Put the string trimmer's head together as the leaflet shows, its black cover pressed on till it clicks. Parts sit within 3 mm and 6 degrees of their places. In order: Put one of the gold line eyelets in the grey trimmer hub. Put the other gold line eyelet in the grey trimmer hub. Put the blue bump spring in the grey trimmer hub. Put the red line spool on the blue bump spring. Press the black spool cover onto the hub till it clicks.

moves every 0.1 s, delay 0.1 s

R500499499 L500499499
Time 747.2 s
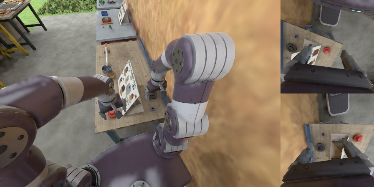C554 R522637344500600500409500459094e529532294 L468630312500600500408500461094e450532258

B501502500
B502507499
L498500499 B504515499
B507523499
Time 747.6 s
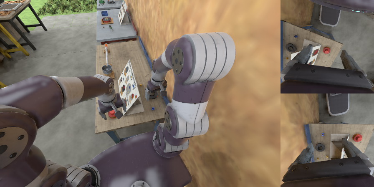C554 R522637344500600500409500460094e527532294 L467630312499600500408499461094e449532258

B510531498
R495499499 B512538497
B513544497
B515549497
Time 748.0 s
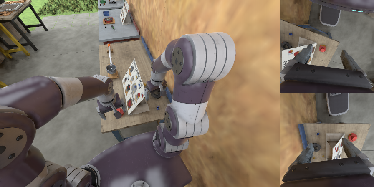C554 R522637344500600500409500459094e531532294 L467630312500600500408500461094e452532258

B517555496
B519560496
B520563496
B521567495
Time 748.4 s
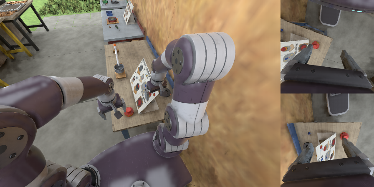C554 R522637344500600500409500459094e528532294 L467630312500600500408500461094e449532258

B521569495
B522571495
B522571495
B522571495
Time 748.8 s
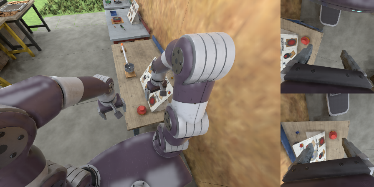C554 R522637344500600500409500459094e533532295 L468630312500600500408500461094e454532259

B521569496
B521567496
B520564495
B519561495
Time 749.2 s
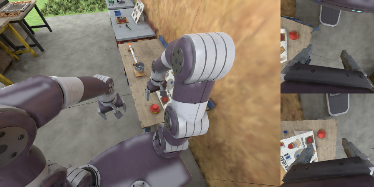C554 R523637344500600500409500459094e529532294 L468630312500600500408500461094e451532258

B517556496
B516551497
B514546497
B512538497
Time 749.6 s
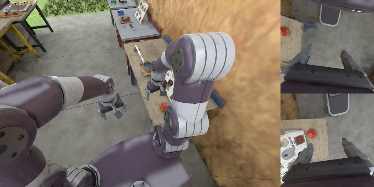C554 R523637344500600500409500459094e530532294 L468630312500600500408500461094e451532258

B510531498
B507524499
B505517499
L503499499 B503509499
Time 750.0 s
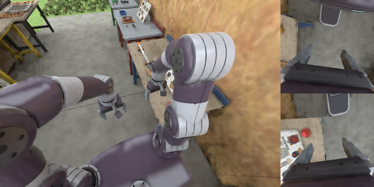C554 R523637344500600500409500459094e530532294 L468630312500600500408500461094e452532258

B502503498
B505501495
B511501490
B519501484
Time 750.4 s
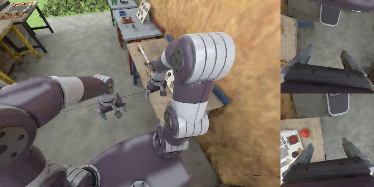C554 R522637345500600500409500459094e528532295 L467630312499600501408500461094e449532259

B525502478
B531503472
B536503466
B542503461
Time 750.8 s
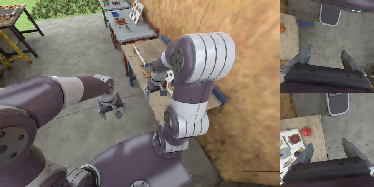C554 R522637345500600500409500459094e529532295 L468630312500600500408500461094e451532259

B548503457
B552503453
B556503449
B561503445
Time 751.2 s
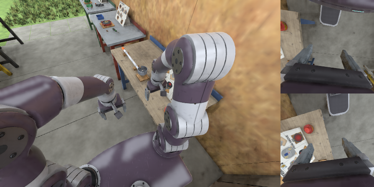C554 R522637345500600500409500459094e529532295 L468630312500600500408500461094e450532259

B564504442
B566504439
B570503436
B571503436
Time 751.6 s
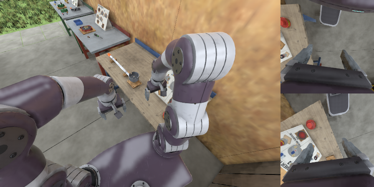C554 R523637345500600500409500459094e529532295 L468630312500600500408500461094e451532259

B573503435
B574503433
B574503433
B572504434
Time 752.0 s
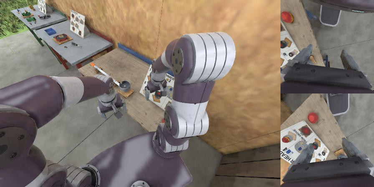C554 R523637344500600500409500459094e530532294 L468630312500600500408500461094e451532258

B572504434
B570503436
B568503438
B565503441
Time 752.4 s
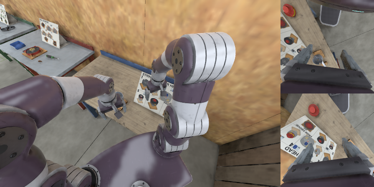C554 R523637344500600500409500459094e530532294 L468630312500600500408500461094e451532258

B562503444
B558503447
B554504450
B549504456
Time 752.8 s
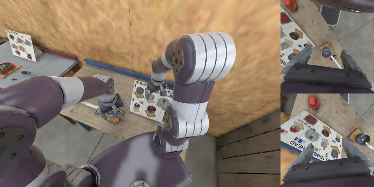C554 R523637344500600500409500459094e530532293 L468630312500600500408500461094e451532257

B545503459
B539502464
B534503469
B528503475
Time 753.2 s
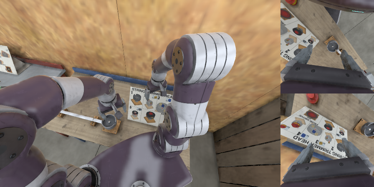C554 R523637344500600500409500459094e530532292 L468630312500600500408500461094e452532255

B522502480
B515501487
B509501492
hold
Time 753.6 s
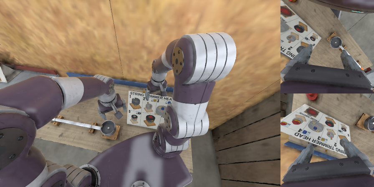C554 R523637344500600500409500459094e529532293 L468630312500600500408500461094e451532257

hold
hold
hold
hold
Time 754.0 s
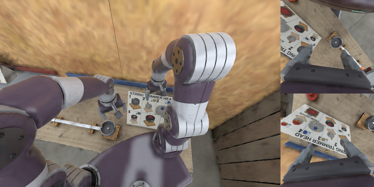C554 R522637345500600500409500459094e529532295 L468630312500600500408500461094e450532258

R510499505500495500460 L489502497
R522499511500489500460 L477504492
R533499515500484500460 L465506488
R538500518500482500482 L457508486
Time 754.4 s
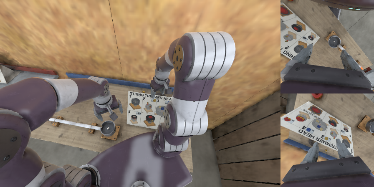C554 R528637347499600500413499450049e530532296 L461631310500600500408500461094e449532257

R540502521500481499500 L452509484
R539503523501480499500 L450509484
R538505525501480499500 L449509484
R537507526501480499500 L449509484
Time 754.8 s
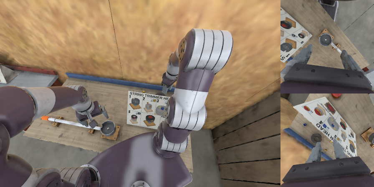C554 R545638357499600500431499428040e535535304 L441635305501600501408501461094e444531253

R533512528501480499500 L450510483
R529517530501480499500 L449509483
R518524531501480499500 L450509484
R505529529501480499500 L454509485
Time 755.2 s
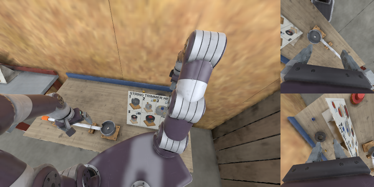C554 R558646371499600499457499410040e544543320 L418640298501600501408501461094e438532254

R490533523501480499500 L462507488
R479534518501480499500 L473504491
R472532512501480499500 L485502494
R469531508501480500500
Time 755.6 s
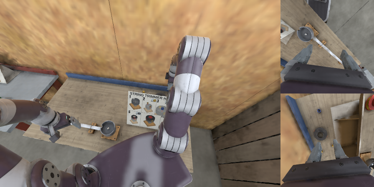C554 R551660379500600499484499401040e543553331 L407642294501600500408501461094e433533255

R466530505501480500500
R465530503501480500500
R464529502501479500500
R464528501501480501500
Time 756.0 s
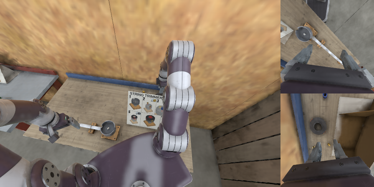C554 R539671381501600499510499400040e537558337 L406642294500600500408500461094e433533255

R464529499501480501500
R465530498501480501500
R466531498501480500500
R467532497501480500500
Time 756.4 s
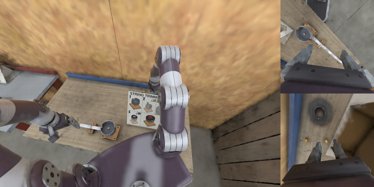C554 R523685381501600500541499409040e526569344 L406642294500600500408500461094e433533255

R471534497501480501500
R476536497500481501500
R485534497500486501500
R494527498501493501500
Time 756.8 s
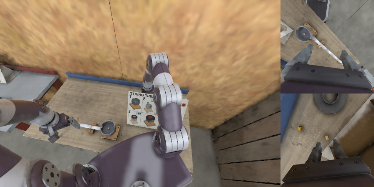C554 R513700380500600499563499422040e519581349 L406642294500600500408500461094e434533255

R499514499
R500504499501499500500
hold
hold
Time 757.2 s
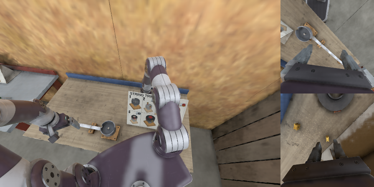C554 R513704380500600500565500424040e519584350 L406642294500600500408500461094e433533255

hold
hold
R501500499
hold
R501499498 L501499498
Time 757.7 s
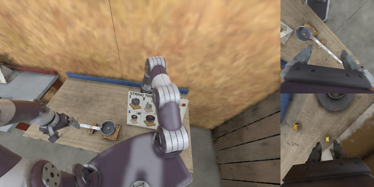C554 R513704380500600500565500424040e519584350 L406642294500600500408500461094e434533255

hold
R501499499
L500499499
hold
R500500499500501500500
R500508499500503500500
